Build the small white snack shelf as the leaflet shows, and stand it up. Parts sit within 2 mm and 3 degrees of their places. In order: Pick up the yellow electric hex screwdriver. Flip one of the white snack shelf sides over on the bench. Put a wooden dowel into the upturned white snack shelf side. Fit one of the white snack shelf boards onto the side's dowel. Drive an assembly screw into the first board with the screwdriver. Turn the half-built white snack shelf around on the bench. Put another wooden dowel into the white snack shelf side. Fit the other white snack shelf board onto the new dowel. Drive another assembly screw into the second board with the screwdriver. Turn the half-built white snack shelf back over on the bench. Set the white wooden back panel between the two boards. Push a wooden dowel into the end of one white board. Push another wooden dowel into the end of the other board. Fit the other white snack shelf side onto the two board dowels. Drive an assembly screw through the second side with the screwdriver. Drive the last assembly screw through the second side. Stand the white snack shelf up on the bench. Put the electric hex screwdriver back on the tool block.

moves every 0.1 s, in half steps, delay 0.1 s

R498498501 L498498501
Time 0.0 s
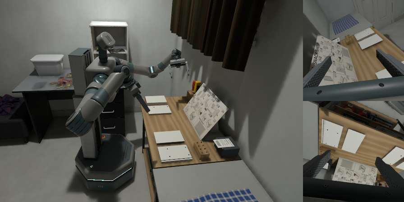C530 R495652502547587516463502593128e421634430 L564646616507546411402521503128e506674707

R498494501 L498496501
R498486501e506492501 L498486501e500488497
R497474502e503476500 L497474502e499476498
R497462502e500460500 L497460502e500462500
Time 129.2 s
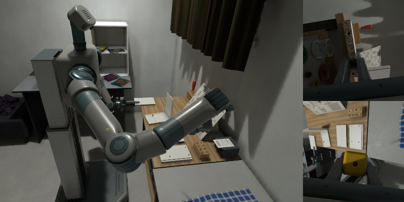C530 R551632424492584553499553415042e483607359 L480725633599500515500400500015e374654647

L503436490503510493500e507458531
L515412472509530481500e521454537
L526406450514550471500e535464532
L530410435516566464500e548476527
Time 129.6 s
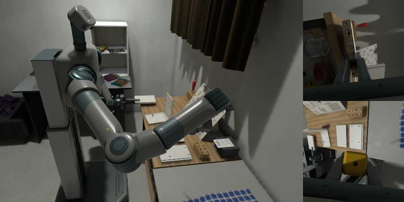C530 R551632424492584553499553415042e483607359 L481717632600497509497400498015e375647652

L529418430519572465500e556482524
L524426429520576469500e563482524
L522432431522576472500e568484520
L519440430523576477500e573482520
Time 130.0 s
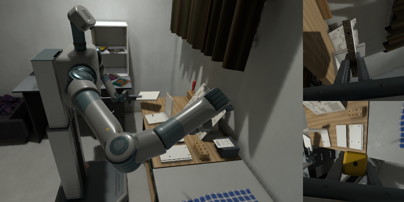C530 R551632424492584553499553415042e483607359 L486702620591478465474404494016e385643657

L519446433526576482500
L516452435530576486500
L513456439532574490500
L513462442536572492500
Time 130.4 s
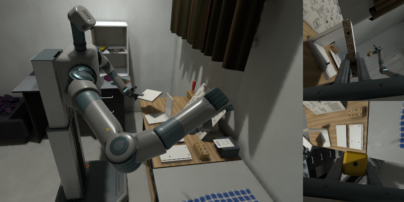C530 R551632424492584553499553415042e483607359 L490691606556480420460409495016e401637661

L512466445540570494500
L513472449544568496500
L514474454549564497500
L516476457553560495500
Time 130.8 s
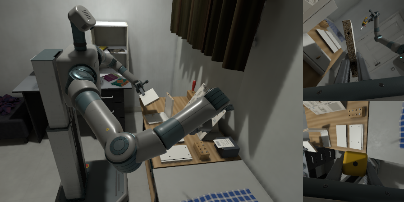C530 R551632425492584553499553415042e483607358 L492686597520499402455411492015e412634662

L516478460556558492500
L516480464557554491500e595460492
L518480470561550489500
L520482473563546485500
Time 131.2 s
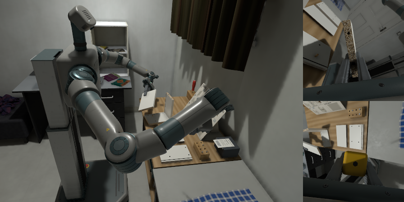C530 R551632424492584553499553415042e483607358 L495683590484533407447418480015e428627662

L520480476564542480500
L524480478565538474500
L527478479564536470500
L531476481562532463500
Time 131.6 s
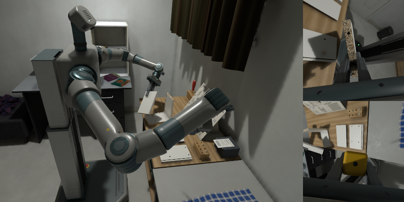C530 R551632424492584553499553415042e483607358 L499680585468570436431437465015e442618660

L533474481560530460500
L538470481558528454500
L538472481555526454500
L532496483543520460500
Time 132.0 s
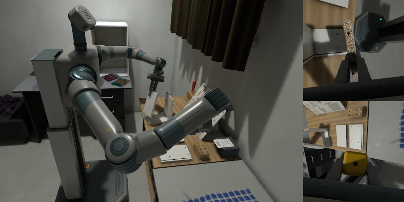C530 R551632424492584553499553415042e483607358 L505677582480595476412471462015e455611655

L521522488531514471500
L511526495516508484500
hold
hold
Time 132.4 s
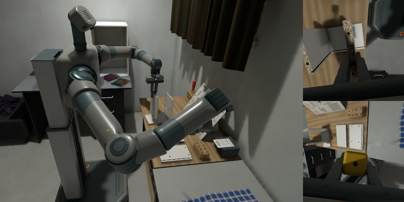C530 R551632424492584553499553415042e483607358 L510678579499600500405499468015e463610650

hold
hold
hold
L497502500499500498500
L497506500
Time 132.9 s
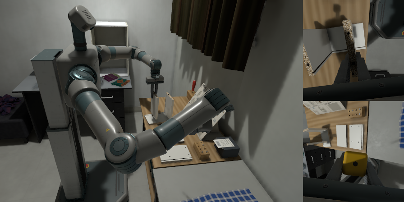C530 R551632424492584553499553415042e483607358 L510679579499600500405499468015e463610650

L496508501
L497508502499500498500
hold
L498502501
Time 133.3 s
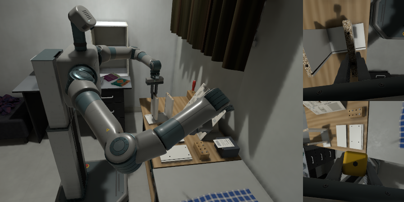C530 R551632424492584553499553415042e483607358 L510681579500600500405500468015e463611650

L498502501
L498506501
L498508501e502500499
L497510500e502500499
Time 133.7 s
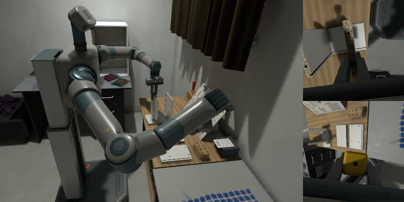C530 R551632424492584553499553415042e483607358 L510682579500600500405500468015e463612650

L497510500
L497510500
L497512500
L497514500
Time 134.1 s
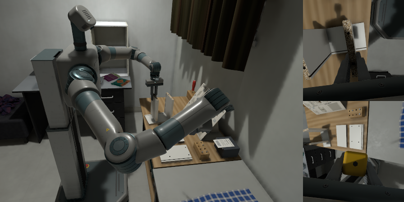C530 R551632424492584553499553415042e483607358 L510684579500600501405500468015e463612650

L497516500
L498518501
L497520502
L496522501
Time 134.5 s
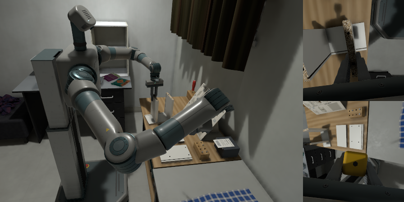C530 R551632424492584553499553415042e483607358 L510685579500600501405500468015e463613649

L496524501
L497526500
L497526502
L496528501
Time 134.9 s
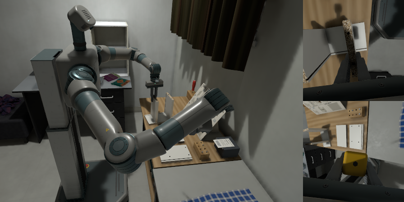C530 R551632424492584553499553416042e483607358 L510687579500600501405500468015e463613649

L496532501
L496536501
L496542501
L498500501
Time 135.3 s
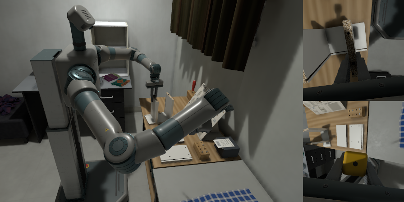C530 R550632424492584553499554416042e483607359 L510687579500600501405500468016e463614649

hold
hold
hold
hold
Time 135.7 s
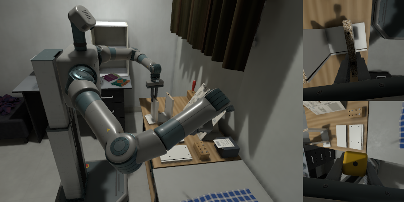C530 R551633424492584553499553415042e483607359 L511687579500600500405500468016e463614649

hold
L496498501
hold
hold
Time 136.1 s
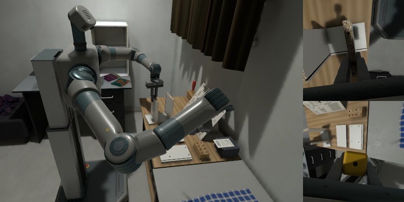C530 R551632424492584553499553415042e483607358 L511687579500600501405500468015e463614649

hold
L496500501497500500534
hold
hold
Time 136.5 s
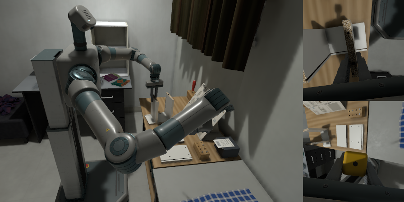C530 R551632424492584553499553415042e483607358 L510687579500600500405500468033e463614649

hold
L498494501
L498464501
L500430503498502501500
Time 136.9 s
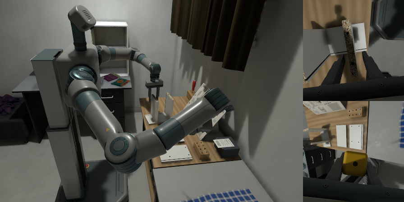C530 R551632424492584553499553415042e483607358 L510686579500600500405500468049e462614650

L502410513488506511500
L503412525476512524500
L508434539458514534500
L509460545444512539500
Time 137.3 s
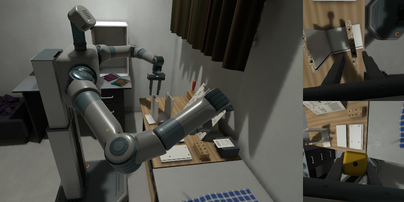C530 R551632424492584553499554416042e483607358 L511672582491599491404489473049e461608652

L508490550436506538500
L507510549433500533500
L509526547431492524500
L512540548429486518500
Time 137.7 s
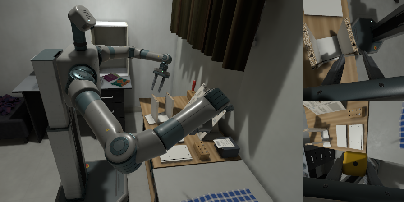C530 R551632424492584553499553415042e483607358 L513670590469583455410459487049e456611654

L516552547430482508500
L522562545431478500500
L528570544433472488500
L532576539438466478500
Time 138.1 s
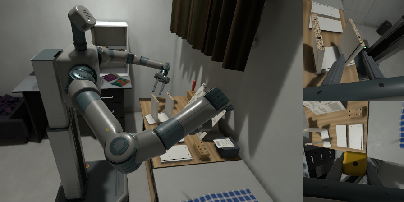C530 R551632424492584553499553415042e483607358 L518681599475550417412452498049e451627652

L537582532444462469500
L542582524451460461500
L546578514458460454500
L550572502466458448500
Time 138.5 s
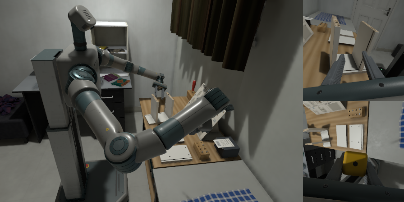C530 R551632424492584553499553415042e483607358 L524694604501524403406467491049e449640647

L554564489472458444500
L552554483478462445500
L536534485487474460500
L516514488493486480500
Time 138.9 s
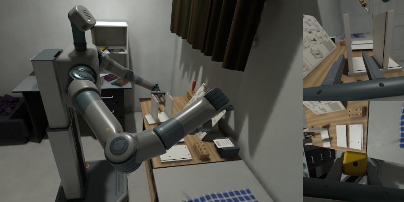C530 R551632424492584553499553415042e483607358 L533705603529502404404496471049e450656635

L504500495
hold
hold
L510496476
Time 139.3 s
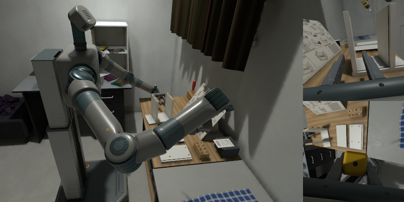C530 R551632424492584553499553415042e483607358 L535706603533499405405500467049e451660632

L521494451503502500500
L527492427
L525494421e497506495
L526496418e499508491
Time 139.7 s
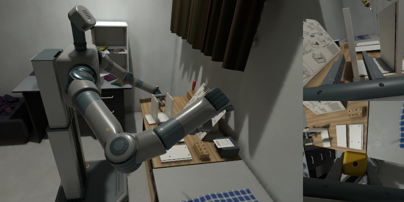C530 R551632424492584553499553415042e483607358 L539706594532500405405500468049e450660632

L524498422e505510487
L516498447e505508487
Le506504491
L499498496
